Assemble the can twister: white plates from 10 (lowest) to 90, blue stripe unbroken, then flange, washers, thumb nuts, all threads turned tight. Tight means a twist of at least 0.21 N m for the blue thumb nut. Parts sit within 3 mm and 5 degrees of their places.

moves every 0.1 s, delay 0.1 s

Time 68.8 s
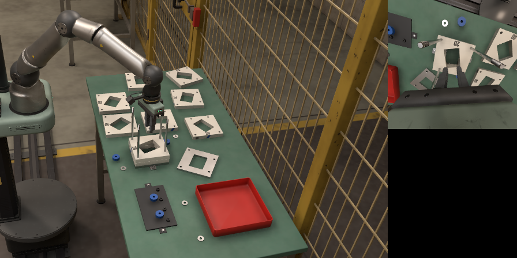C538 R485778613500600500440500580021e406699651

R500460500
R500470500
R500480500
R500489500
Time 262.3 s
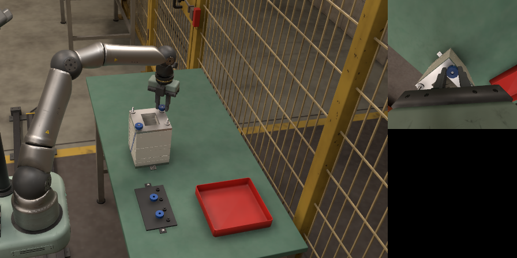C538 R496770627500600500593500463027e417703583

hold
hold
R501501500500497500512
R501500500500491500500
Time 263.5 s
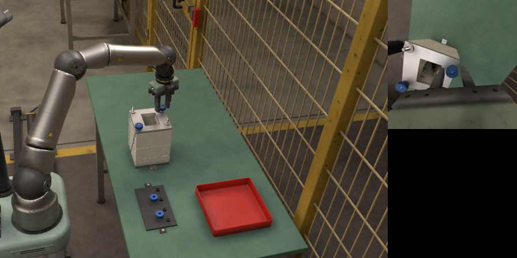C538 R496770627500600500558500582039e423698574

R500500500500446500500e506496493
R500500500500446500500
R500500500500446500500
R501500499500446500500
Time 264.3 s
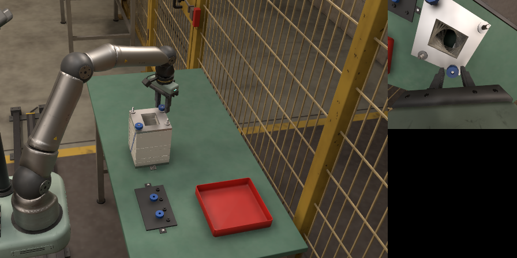C538 R496770627500600500413500549039e430695567

R500500500500446500500
R500499500500446500500
R500500500500446500500
R500500500500446500500
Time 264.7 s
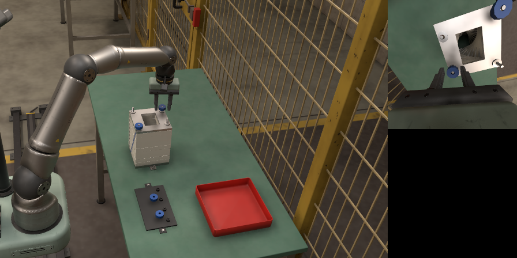C538 R496770627500600500405500468039e434695564

R500500500500446500500e505500495
R500500500500446500500
R500500500500445500500
R500500500500445500500
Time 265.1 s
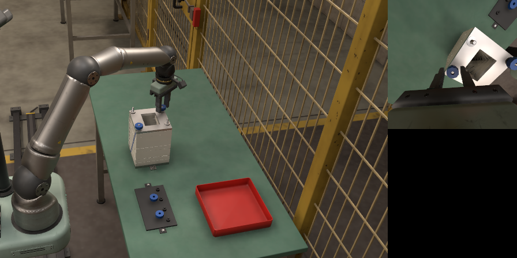C538 R496770627500600500460500408039e437695561

R500500500500446500500
R500500500501451500461
R500501500501472500500
R500501500500498500500
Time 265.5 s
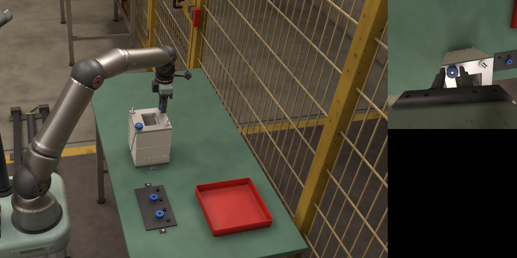C538 R496770627500600500534500406028e439695558

R500501500500526500500
R500501500500546500500e491499507
R500501500500553500500
R500501500500554500500
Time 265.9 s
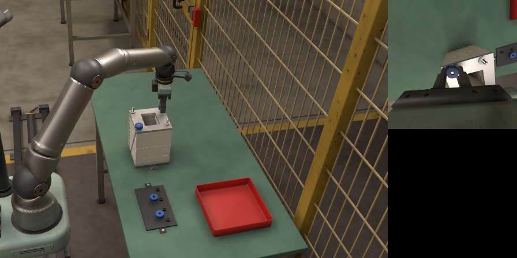C538 R496770627500600500489500401028e437695561

R500501500500554500500
R500501501500554500500
R500501501500555500500
R500501501500555500500
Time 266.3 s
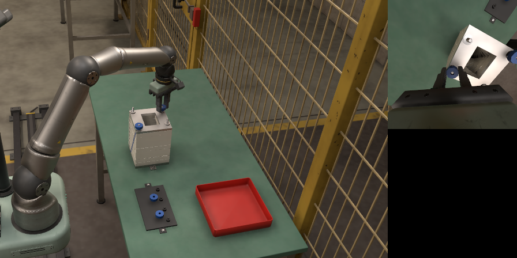C538 R496770627500600500419500442028e434695563

R500501501500554500500e491502510
R501501501500554500500
R501501501500554500500
R501501501500554500500
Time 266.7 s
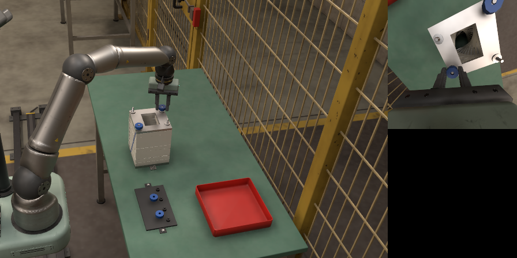C538 R496770627500600500402500522028e430695567

R501501501500554500500
R501501501500554500500
R502501501500555500500e492503511
R502501501500555500500
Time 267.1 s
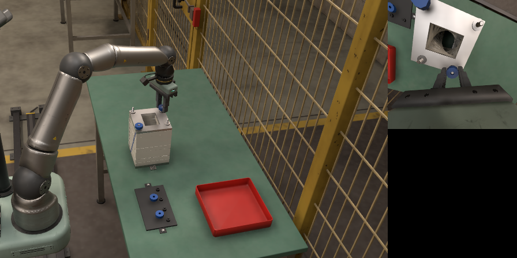C538 R496770627500600500451500587028e427696571

R502501501500554500500
R502501500500554499500
R502501500500554499500
R502501500500554500500
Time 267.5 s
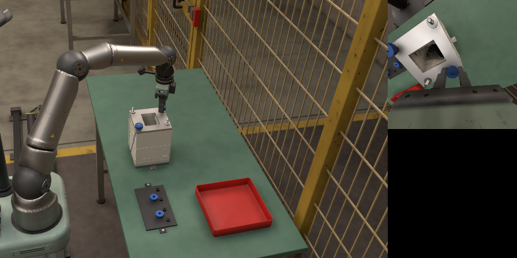C538 R495770627500600500532500595028e424697574

R502501500500555500500e491507512
R502501499500555500500
R502501499499554500500
R501501499499554500500
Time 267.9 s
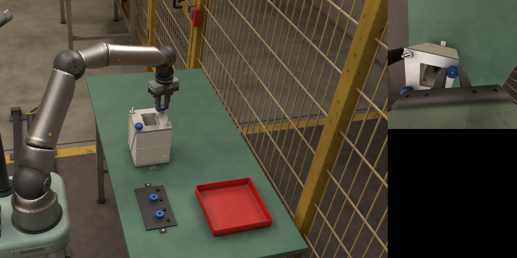C538 R496770627500600501592500540028e420700579

R501501499499554500500
R501501499500550500500
R501501499500531500500e494506509
R501501499500511500500
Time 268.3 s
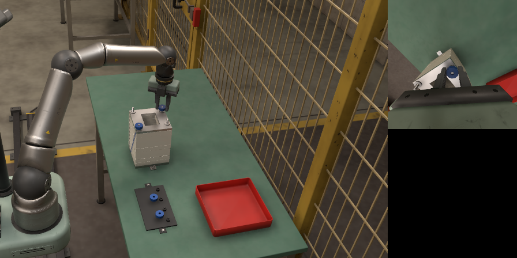C538 R496770627500600501594500466028e417703583

hold
hold
R500501499499497500511
R500501499499491500500
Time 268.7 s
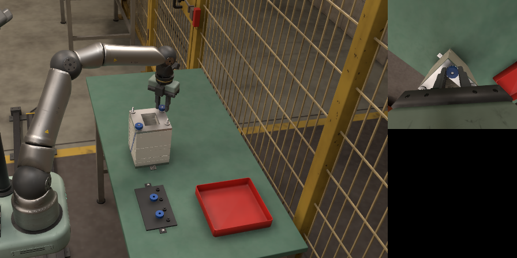C538 R496770627500600500592500462028e417703583

R500500500500473500500
R500500500501456500500
R500500500500450500500
R500500500500449500500
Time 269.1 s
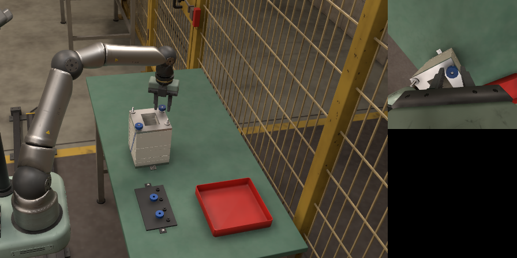C538 R496771627500600500600500510039e420700580

R500499500500448500500
R500499499500448500500
R500500500500448500500e506497493
R500501500500448500500
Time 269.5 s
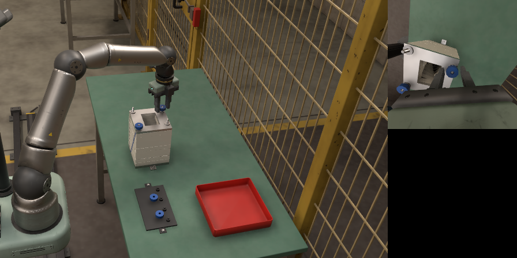C538 R496770627500600500562500578039e423698575

R500500501500448500500
R500499500500449500500
R500500500500449500500
R500500500500448500500
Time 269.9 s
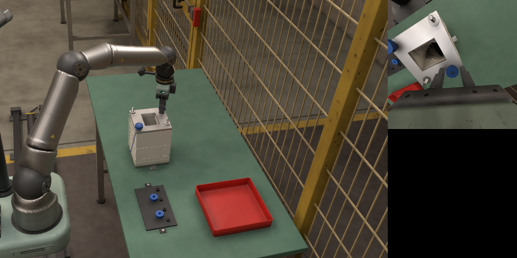C538 R496770627500600500488500599039e426696571

R501500500500448500500
R500500500500448500500
R500500500500449500500e505498495
R500500500500449500500
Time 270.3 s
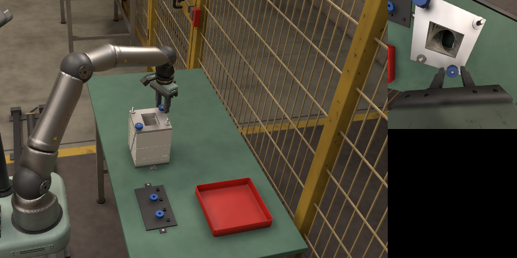C538 R496770627500600500420500560039e429695568

R500500500500448500500
R500500499500448500500
R500500500500449500500
R500500500500449500500
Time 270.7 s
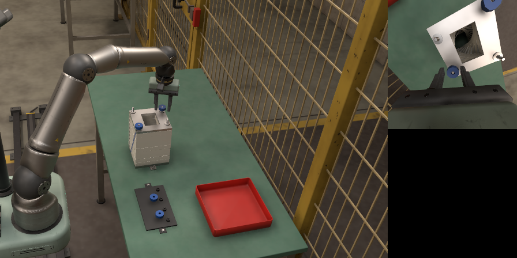C538 R496770627500600500401500484039e433695565

R500500500500448500500
R500500500500448500500
R500500500500448500500e504500496
R500500500500449500500
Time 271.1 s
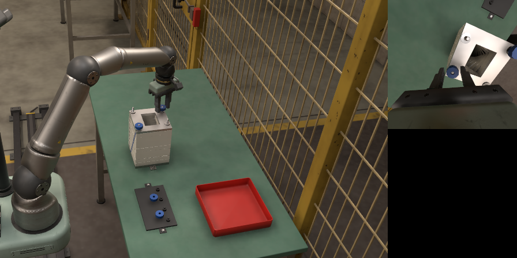C538 R496770627500600500442500418039e436695562

R499500500500448500500
R500500500500452500461
R500500500500474500500
R500501500500499500500
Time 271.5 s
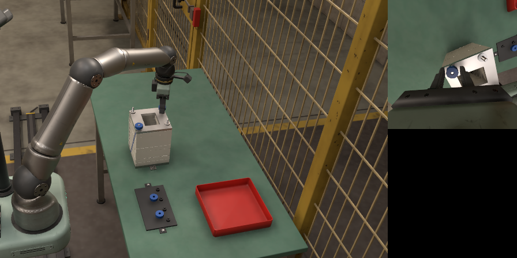C538 R496770627500600500511500401029e438695560

R500501500500525500500
R500501500500546500500
R500501500500554500500
R500501500500554500500
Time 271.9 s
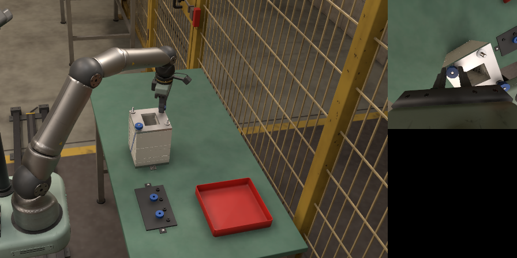C538 R496770627500600500465500406028e436695561

R500501500500554500500
R500501501500554500500e491501509
R500501501500554500500
R501501501500554500500
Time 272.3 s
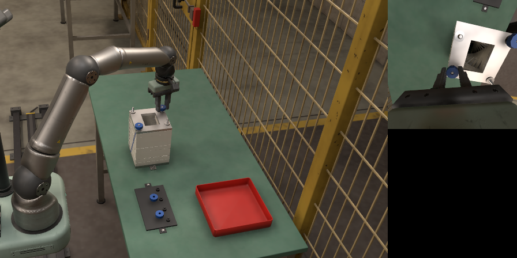C538 R496770627500600500407500463028e433695565

R501501501500554500500
R501501501500555500500
R501501501500555500500
R501501501500554500500e491503510
